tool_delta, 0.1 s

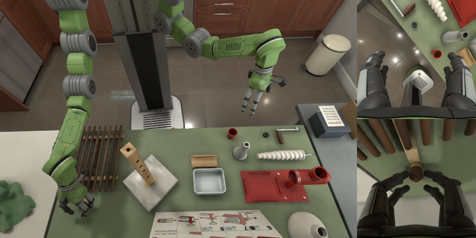R -410 810 62, -7 90 -43, 99 -1 -17, 30, tips 19 -23 146, 18 24 147, -18 24 146, -18 -24 147. L 315 644 466, 14 98 -14, -63 -2 -78, 126, tips 18 74 147, 18 -74 147, -18 -74 147, -18 74 147. Base. Camera 854, -2 86 50, 100 2 0

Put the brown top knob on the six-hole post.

R500500500500500500481t500505499i500492498m500492498r500508498 L500500500
